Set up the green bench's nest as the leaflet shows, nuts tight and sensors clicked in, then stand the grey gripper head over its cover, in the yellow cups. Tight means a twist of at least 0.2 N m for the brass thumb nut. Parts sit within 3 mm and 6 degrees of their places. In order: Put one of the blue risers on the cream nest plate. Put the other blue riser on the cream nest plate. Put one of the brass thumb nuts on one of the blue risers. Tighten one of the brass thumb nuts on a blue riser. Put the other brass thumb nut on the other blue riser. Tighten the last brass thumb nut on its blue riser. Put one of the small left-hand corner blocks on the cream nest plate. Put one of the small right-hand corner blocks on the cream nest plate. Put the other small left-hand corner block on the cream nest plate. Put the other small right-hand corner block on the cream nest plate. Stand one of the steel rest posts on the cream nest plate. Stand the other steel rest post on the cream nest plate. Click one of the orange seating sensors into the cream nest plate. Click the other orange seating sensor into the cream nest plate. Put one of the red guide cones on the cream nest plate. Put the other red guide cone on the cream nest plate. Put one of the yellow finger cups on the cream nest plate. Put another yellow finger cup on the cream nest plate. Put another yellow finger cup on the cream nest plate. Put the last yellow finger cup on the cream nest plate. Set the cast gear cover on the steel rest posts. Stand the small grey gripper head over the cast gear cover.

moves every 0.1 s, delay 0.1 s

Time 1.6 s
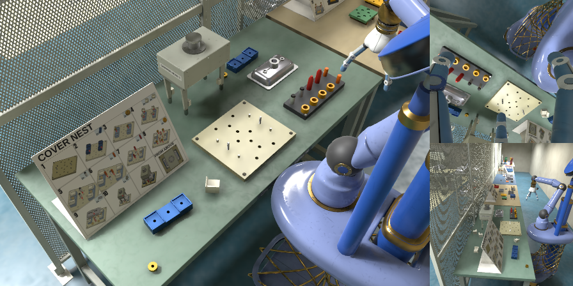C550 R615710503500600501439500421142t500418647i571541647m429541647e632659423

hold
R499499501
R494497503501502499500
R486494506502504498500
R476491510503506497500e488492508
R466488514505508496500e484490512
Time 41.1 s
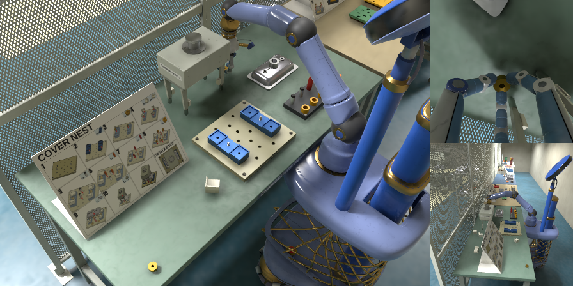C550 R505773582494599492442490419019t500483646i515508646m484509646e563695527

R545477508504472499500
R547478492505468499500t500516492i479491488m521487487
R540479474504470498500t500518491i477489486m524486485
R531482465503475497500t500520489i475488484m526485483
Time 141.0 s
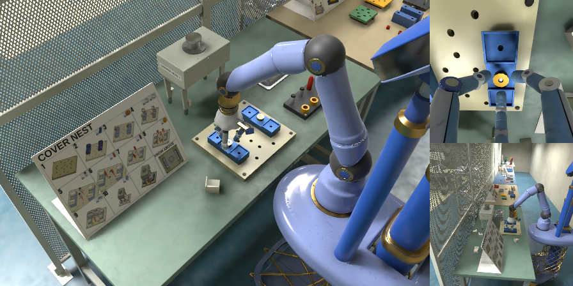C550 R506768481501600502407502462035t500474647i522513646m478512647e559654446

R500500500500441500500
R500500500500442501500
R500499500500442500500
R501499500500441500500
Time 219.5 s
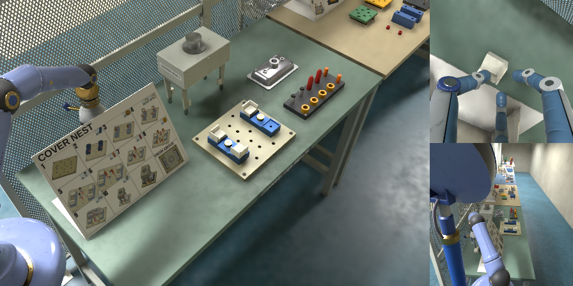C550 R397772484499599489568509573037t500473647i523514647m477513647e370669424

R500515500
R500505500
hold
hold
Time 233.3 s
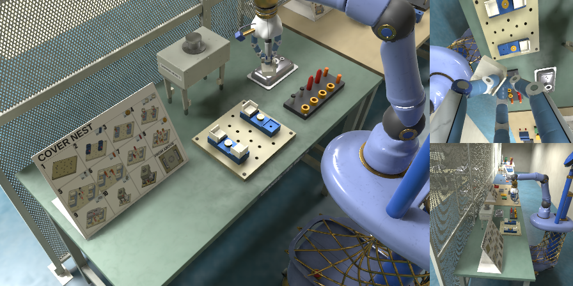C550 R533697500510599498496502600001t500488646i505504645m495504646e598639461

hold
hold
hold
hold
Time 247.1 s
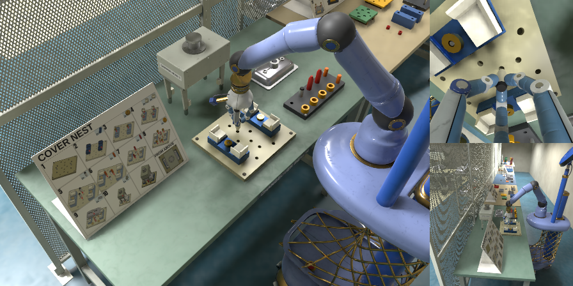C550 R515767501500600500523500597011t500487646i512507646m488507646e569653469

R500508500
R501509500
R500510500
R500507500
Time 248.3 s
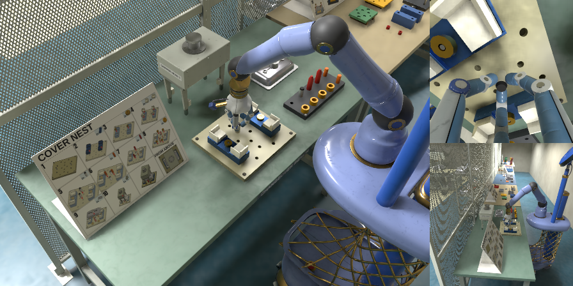C550 R514772501502600500523500597016t500485647i514508646m486508647e566656469

Rt500493500i506503500m494503500
hold
hold
hold
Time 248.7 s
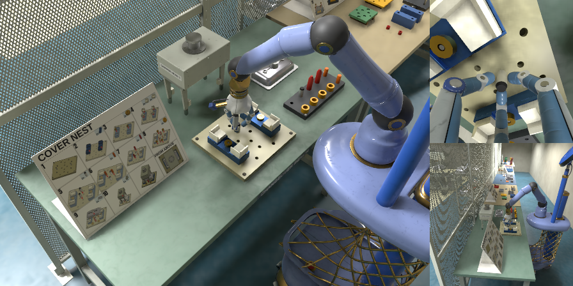C550 R514773501502600499523500597026t500479646i518510646m482511646e566656469

R500497500
R500491500
R500486500
R500485500
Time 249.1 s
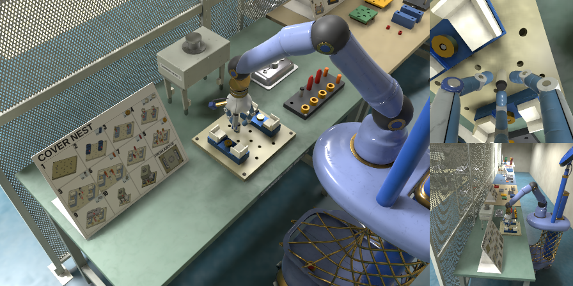C550 R514771501502600500523500597030t500477646i520511646m480512647e567655469

R505481504500501499500
R514474511500502499500
R527475520500504500500
R540484529500505500500
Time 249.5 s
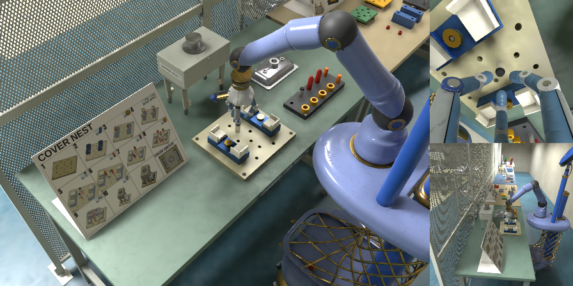C550 R517763503502600500525500597030t500477646i520511646m480512647e571651469

R548493535500507500500
R551497537500508500500
R551499538500509500500
R551499538500510500500
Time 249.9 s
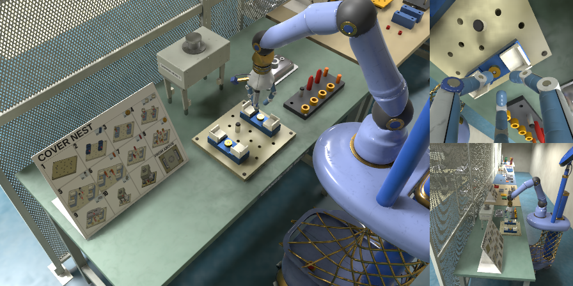C550 R535758517501600500534500594030t500477646i520511646m480512647e582645474

R550499537501510500500
R550499537501510500500
R550500538500509500500
R549501538500508500500
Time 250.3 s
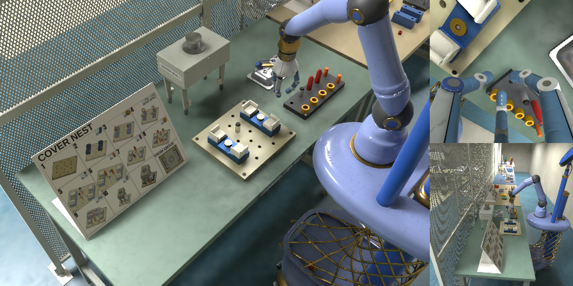C550 R557758533500600500547500588030t500477646i520511646m480512647e589642480

R544508533501506500500
R535520525501505499500
R522526516500503499500
R509523507
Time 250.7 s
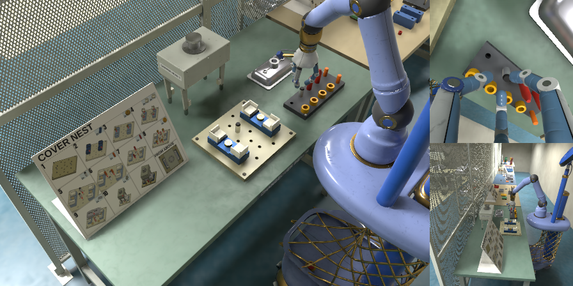C550 R575762547499600500555500584030t500477646i520511646m480512647e591644489

R502517501
R500515499
R500511500
R500505500
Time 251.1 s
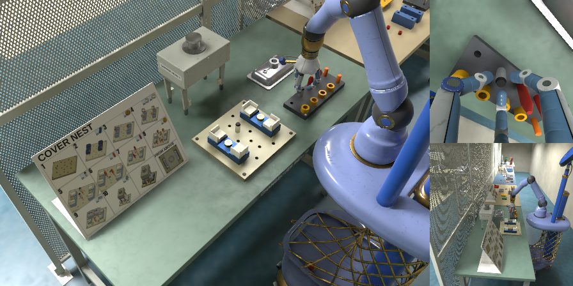C550 R577770549500600500556500583030t500477646i520511646m480512647e588647495

hold
hold
Rt500504500i496498500m504497500
hold
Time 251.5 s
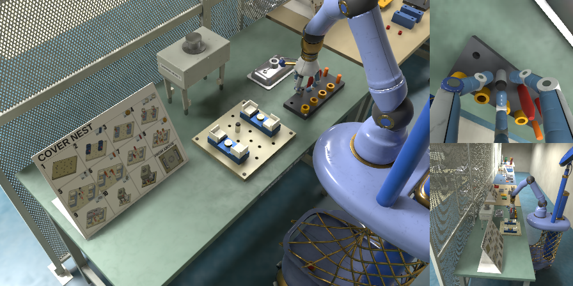C550 R577772549500600500556500583030t500477646i520511646m480512647e588648495

Rt500504500m504497500
Rt500504500i496498500m505497500
Rt500504500i496498500m505498500
Rt500504500i496498500m505498500
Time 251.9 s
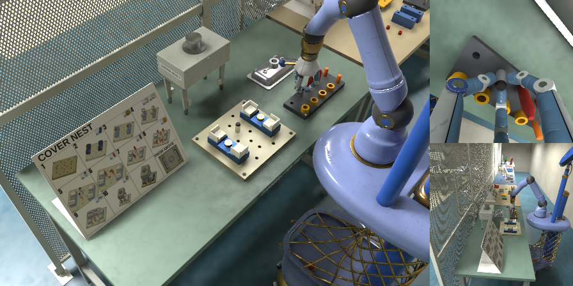C550 R577772549500600500556500583018t500483646i515509646m485508647e588648495

Rt500502500i496498500m505497500
Rt500503498i495498498m505497497
Rt500511494i486492491m515491490
Rt500519490i477487484m524487483
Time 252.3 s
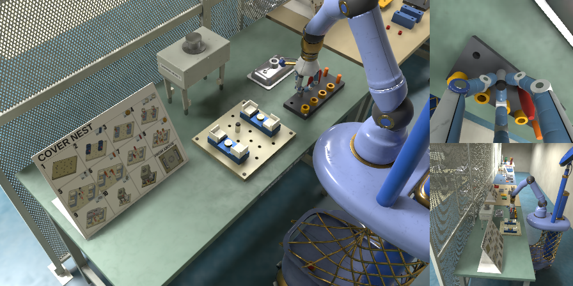C550 R577772549500600500556500583014t500484646i513507647m488507647e588648495

R500497500t500521489i475486482m526486481
R500491500t500520489m525486482
R500486500
R500484500m524485482
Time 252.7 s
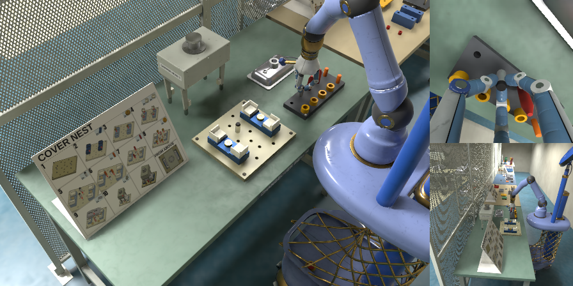C550 R577769549500600500556500583011t500486646i512507646m489507646e588647495

R498478498500499500500
R495467494500496500500
R487462484500492500500
R476464472500488500500
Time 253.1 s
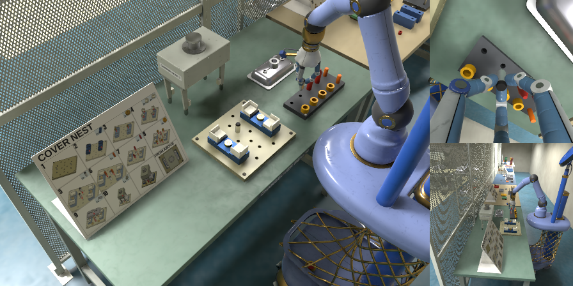C550 R576758547499600500553500585011t500486646i512507646m489507646e593643489

R467473463500485499500
R462482458500483499500
R460490455499481500500
R460496454499479500500
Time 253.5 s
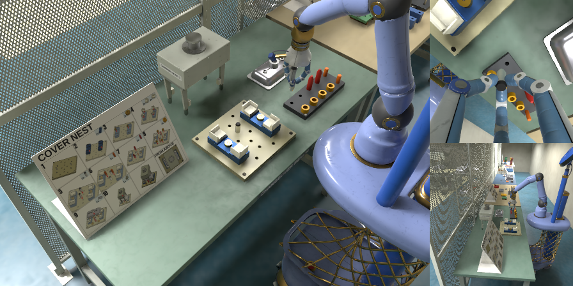C550 R562748531500600501533499595011t500486646i512507646m489507646e600638478

R459499453499478500500
R459500454499478500500
R460503454499479501500
R460507455499480501500i477485482e482505488
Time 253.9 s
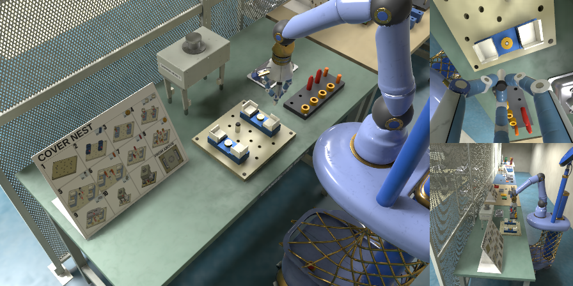C550 R544748512500600500502499600011t500486646i512507646m489507646e599637472

R462515457500482501500
R465524461500485501500
R474531471499488501500
R484535482499491501500
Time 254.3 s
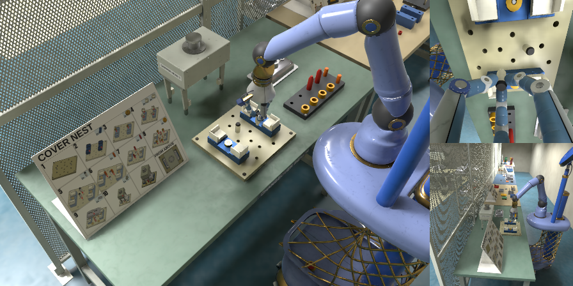C550 R531754496500600501480499598011t500486646i512507646m489507646e589641468

R493532492499495501500
R498521498
R500510500
R501503501
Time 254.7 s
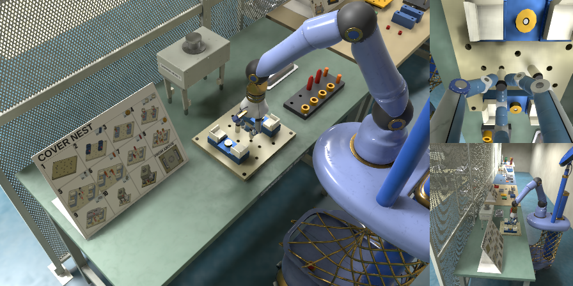C550 R526766490500600500471500596011t500486646i512507646m489507646e580646468

hold
hold
hold
R500503501
R500506501
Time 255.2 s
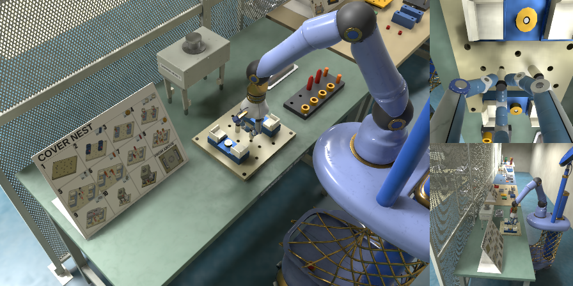C550 R526767491499600500471500596011t500486646i512507646m489507646e579646468

R500507501500500499500
R500507500
R499509500
R500511500
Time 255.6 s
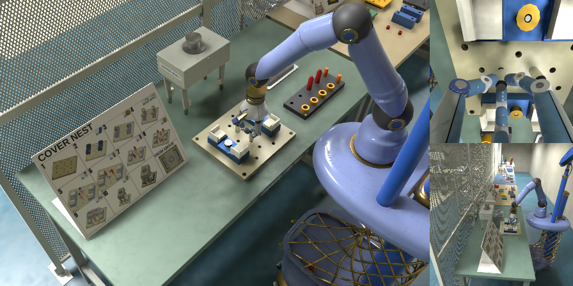C550 R526770491500600500471500596011t500486646i512507645m489507646e577647468

hold
R501510500i476487484
hold
hold
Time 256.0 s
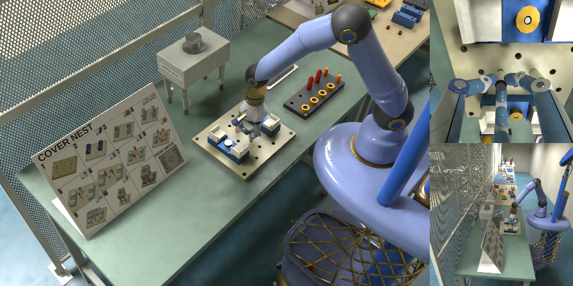C550 R526770491500600500472500596011t500485646i513506645m490506644e576648468

R501499501
R500490500
R499490500
hold
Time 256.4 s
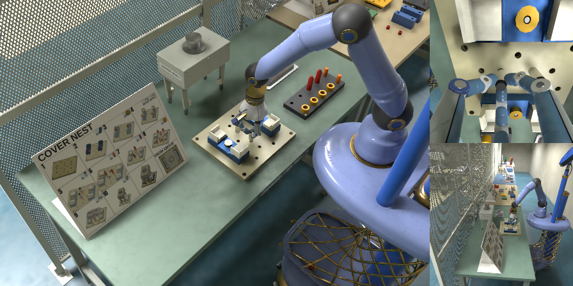C550 R526770491500600500472500596011t500485646i513506645m490506645e578647468

hold
hold
R502502500498500502500
R503504501496500504500
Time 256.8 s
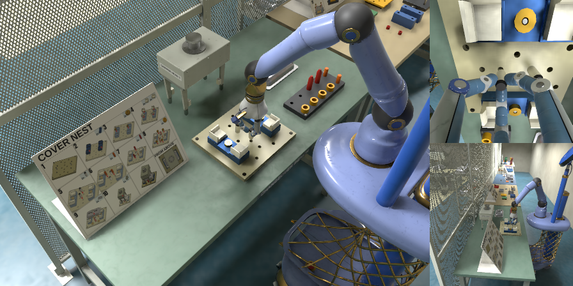C550 R526768491500600500471500596011t500485646i513506645m490506645e578646468

R502506502497500504500
R501507501
R501509499
R500509500
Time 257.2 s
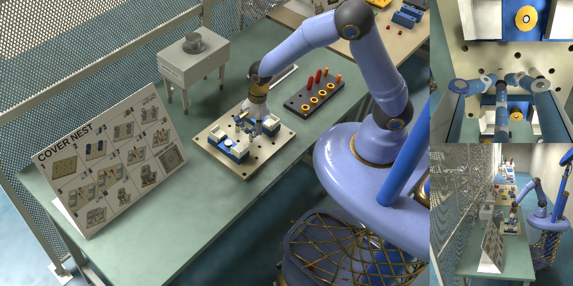C550 R526770491496600496471502596011t500485646i513506645m490506645e579646471

R500506500
R500502500
hold
hold
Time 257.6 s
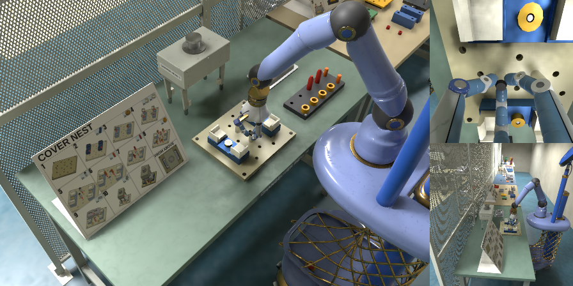C550 R526773491496600496471502596011t500485646i513506645m490506645e577648471

Rt500510495i487493493m513492492
Rt500500501i499500500m501500500
Rt500499500i501500500m499500500
Rt500499500i501501500m499501500
Rt500499499i501501499m499501499
Rt500498499i502501499m498501499
